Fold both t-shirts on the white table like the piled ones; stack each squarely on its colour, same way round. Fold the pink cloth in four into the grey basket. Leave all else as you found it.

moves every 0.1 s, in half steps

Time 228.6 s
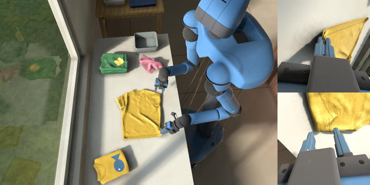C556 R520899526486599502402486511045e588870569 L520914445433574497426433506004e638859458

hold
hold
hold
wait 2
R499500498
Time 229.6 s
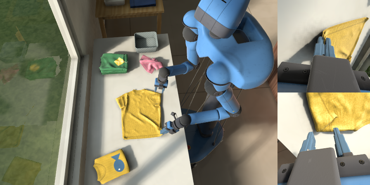C556 R519900526486599501402486512045e588870569 L520914445433574497426433506004e638859458

R493502500499514498497
R491504501496520498500
R491506501495524496500
R490506499495526496500
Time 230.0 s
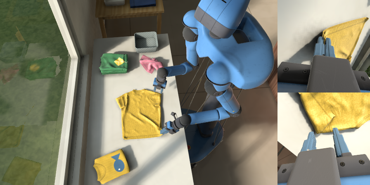C556 R517901526489599501405489528042e586871567 L520914445433574497426433506004e638859458

R488506500495528496500
R488508500495530496500
R488510500495532496496
R488510500495534496500
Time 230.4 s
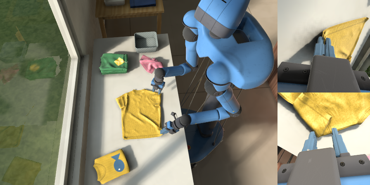C556 R515903526492600499414494550038e584872565 L520914445433574497426433506004e638859458

R488512500494534494500
R490512499494534494500
R490512499497534495500
R490514499497532495500
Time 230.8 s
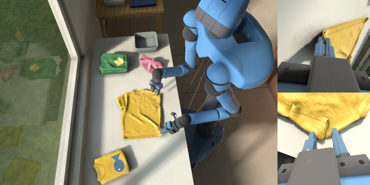C556 R512905526496600497430499571038e582872563 L520914445433574497426433506004e638859458

R492514498497532495496
R493514500500532496500
R494516501500530496495
R496516500500526496500
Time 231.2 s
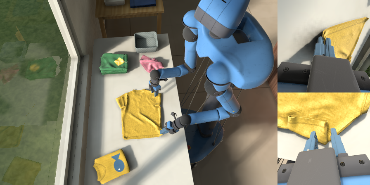C556 R511909526499600497448502585033e580872562 L520914445433574497426433506004e638859458

R496514498500524496500
R496512498501522497500
R497510499501518497500
R498506501499510498500
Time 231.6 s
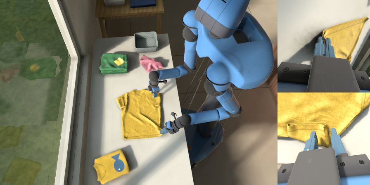C556 R510912525501600497462503592033e579872561 L520914445433574497426433506004e638859458

hold
hold
hold
R500506500
R500512500
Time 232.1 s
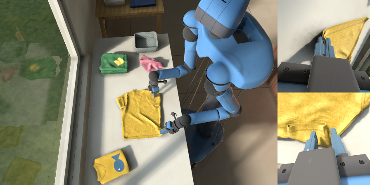C556 R510912525501600497462504592033e579872561 L520914445433574497426433506004e638859458

R500516500
R500518500
R500518500
R498514501
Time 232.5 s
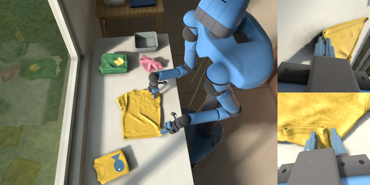C556 R510916525501600497462504592033e580872561 L520914445433574497426433506004e638859458

hold
R500502500
R500500500500500500493
hold
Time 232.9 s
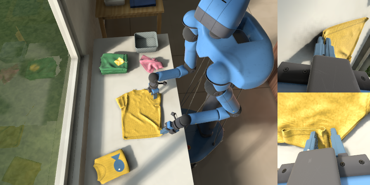C556 R510917525502600497462503592032e580872561 L520914445433574497426433506004e638859458

hold
hold
R500500500500500500494
hold
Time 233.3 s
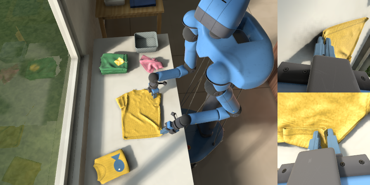C556 R510917525502600497462504592020e580872561 L520914445433574497426433506004e638859458

R500500500500500500490
R500500500500500500490
R500500500500500500505
hold
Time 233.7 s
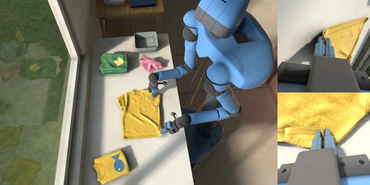C556 R510917525502600497462504592009e580872561 L520914445433574497426433506004e638859458

hold
hold
R502498499500500500493
R502498499500500500493
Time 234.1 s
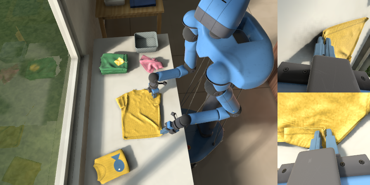C556 R510917525501600497462504592014e580872561 L520914445433574497426433506004e638859458

R500500500500500500493
R500500500500500500495
hold
hold
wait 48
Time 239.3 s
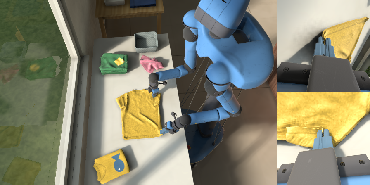C556 R510917525502600497462504592003e580872561 L520914445433574497426433506004e638859458

R500490500500498504500 L500496500501498497500
R500478500500498507500 L500494500501498495500
R501472497499498510500 L497492499502498492500
R501472497499498510500 L497490499502498492500
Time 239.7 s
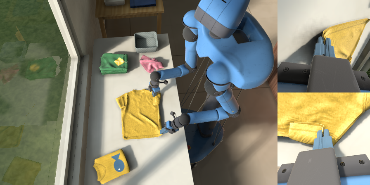C556 R510912525496600496460502592003e582872562 L520913445436577497423436504004e637860457

R498470497499498510500 L496490500501496490500
R498468497498498513500 L493490500503496489500
R498466497499498514500 L490490499503496489500
R498466497499498514500 L490490499503496489500
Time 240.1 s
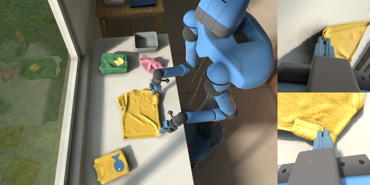C556 R510906524487599495459499591003e584872564 L519911444442581497419442501004e632863456

R495468496498498513500 L488490500504496486500
R490468494497496511500 L486490499503498482500
R479468492499494510500 L478488499502498480500
R468468489501494509500 L474488499501498478500
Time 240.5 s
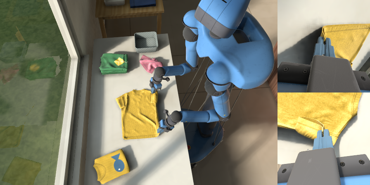C556 R507899523479597493457497590003e584872564 L515909444452588497412452498004e622867454

R459470489500494507500 L471490498501498478500
R453476491498494508500 L468492498501500478500
R451486492499494505500 L469496499501500478500
R452494493503494501500 L471498498501498478500
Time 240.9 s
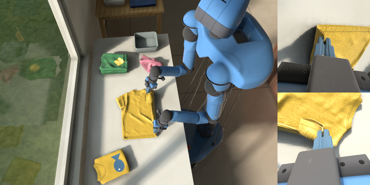C556 R496894521474596492452495588003e576873560 L508907444469595498405469496004e605872452

R449504493504496495500 L474500499502498480500
R447512492504496491500 L474504499502498483500
R448518494504494491500 L474508499503498485500
R450522494506494490500 L476508498503500485500
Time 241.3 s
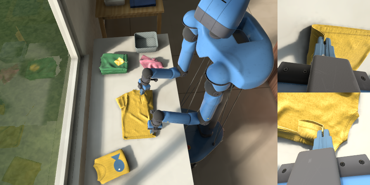C556 R485897519481598494449495586003e564872554 L502909444482598499402482494004e591873451

R456522496506494490500 L478508499501500486500
R462522495504494491500 L483510498500498488500
R467524496504496491500 L486510499499498491500
R472526496502496492500 L488510500500500493500
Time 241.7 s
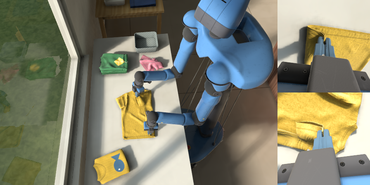C556 R476903518489599497445496583003e554871549 L498911443491600499401491494004e582872450

R476528498502496492500 L488510500501502495500
R478530499502498492500 L490510499500500496500
R480530498502498492500 L491510501500500496500
R485530497503496494500 L494510501500500496500
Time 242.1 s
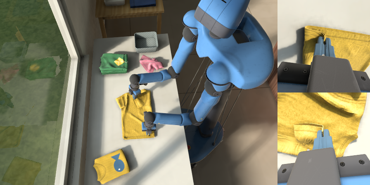C556 R472909517495600499443498582003e547869547 L496913443495600500400495494004e578872450

R488526500503496494500 L495510499500500496500
R491522501 L495508499501500497500
R495514499501500497500 L497504499
hold
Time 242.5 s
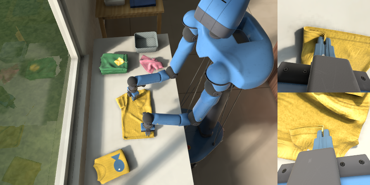C556 R470914517499600500442499581003e544868546 L495915443496600500400496494004e576871450

hold
hold
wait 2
R500500500500500500509 L500500500499500498507
R500502500500500500520 L500500500499500498518
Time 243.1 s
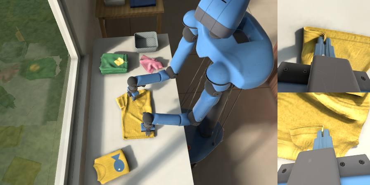C556 R470914517498600500442499581003e544868546 L495915443497600500400497494004e576871450

hold
R500502500500500500531 L500500500500500500530
L498500501
L496498500
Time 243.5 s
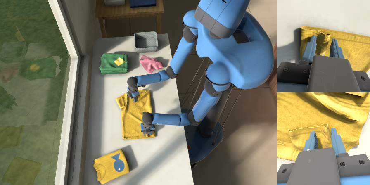C556 R470914517499600500442499581034e544868546 L495915443497600500400497494034e575871450

R498500504 L493498500
R494502510 L487500498
R490502515 L477500500
R486500520 L469498499
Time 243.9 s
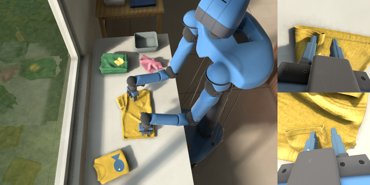C556 R469915519499600500442499581034e544868547 L492915443497600500400497494034e572871450

R482500525 L464498498
R480500526 L461500497
R489498516 L476500498
hold
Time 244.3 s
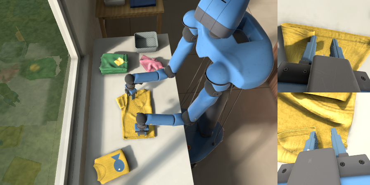C556 R465915524499600500442499581034e542867548 L485915443497600500400497494034e565869449

L500498500
hold
hold
hold
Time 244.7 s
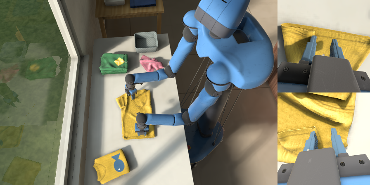C556 R466914524498600500442499581034e542867548 L485915442497600500400497494034e565869449

hold
R493486504498506501500 L488484500502500499500
R487470505498512504497 L474470499501500497497
R477468504499516503497 L461472497500500496500
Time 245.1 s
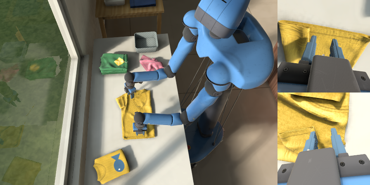C556 R464910524497600499447499585034e541867548 L481911442498600500400498494034e562868449

R472476503498518501500 L452482498501500495500
R462484499497522499500 L442490497501500495500
R456492496497524499500 L435496496500500496500
R450494494497522499500 L429498498500500496500
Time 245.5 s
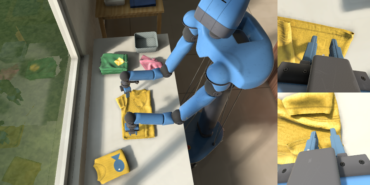C556 R455908524497600498462501592031e534864546 L468909442503600500400503494031e548862448

R450496494499522498500 L429498498500500496500
R453500495498522497500 L436500498500500496500
R458506495498520497500 L443504499500500496500
R466516497498518497500 L453512500500500496500
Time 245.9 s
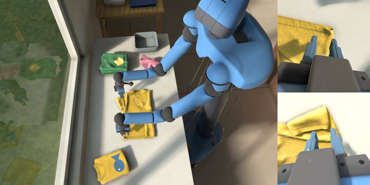C556 R445909523500600497477503597031e523858545 L454910441507600500400507494031e532851447

R475522496499514498500 L467518499500500496500
R487514498 L483514498
R497502499500502500500
L502500499501500502500
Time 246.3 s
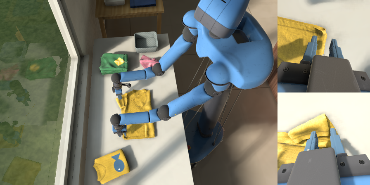C556 R442911523500600497482503598031e520855544 L451913441509600500401509494031e525844446

hold
hold
hold
R498508501 L503506501
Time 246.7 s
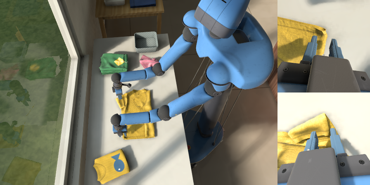C556 R442911523500600497482503598031e520855544 L451913441508600501401508494031e525845446

R498514501 L505512501
R500518500 L507516500
R500522500 L507518500
R500522500 L505518501
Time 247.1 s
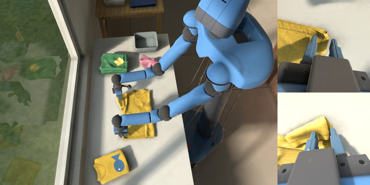C556 R442915523500600497482503598031e519855544 L452916441508600501401508494031e526846446

R500516500500500500493 L505514501
R501508502
R500502504500500500490 L500502500
R500500504
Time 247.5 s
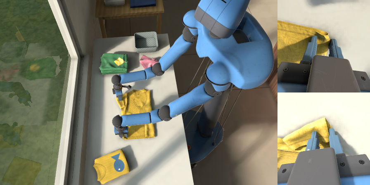C556 R442918523501600497482503598021e519855544 L453918441508600501401508494031e527846446

R500500504500500500490
R500500504500500500490
R500498504500500500492
R499498505500500500495
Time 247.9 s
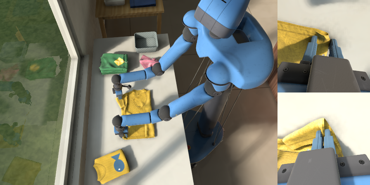C556 R442918524501600497482504598003e519855545 L453918441508600501401508494031e526846446

R500500507
R499500505
hold
hold
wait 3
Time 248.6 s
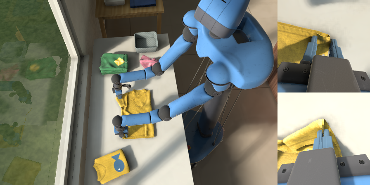C556 R442918525501600497482504598003e519855545 L453918441508600501401508494031e526846446

L503504501499500498500
L503506501
L500506500
L502506499
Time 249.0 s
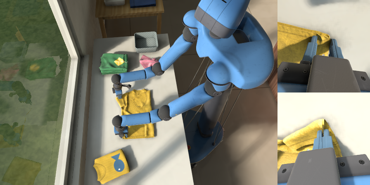C556 R442918525501600496482504598003e519855545 L453919441509600500401509494031e526845446

hold
hold
L503508501
L503508501500500500494
L504506500
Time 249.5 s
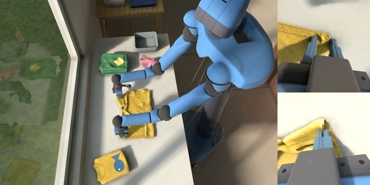C556 R442918525501600496482504598003e519855545 L453919441508600500401508494031e526846446

L507506500
L507506500501500497495
L507506500501500497492
hold
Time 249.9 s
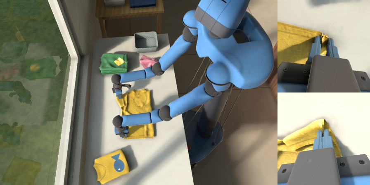C556 R442918525501600496482504598003e519855545 L454919441509600501401509494018e527846446

L507506500500500500497
hold
L507508500499500498497
hold
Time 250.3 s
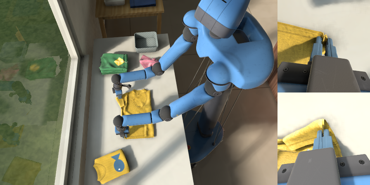C556 R442918525501600496482504598003e519855545 L454919441508600500401508494012e528847447

L509506499502500499494
L513506499502500499494
L512508500
hold
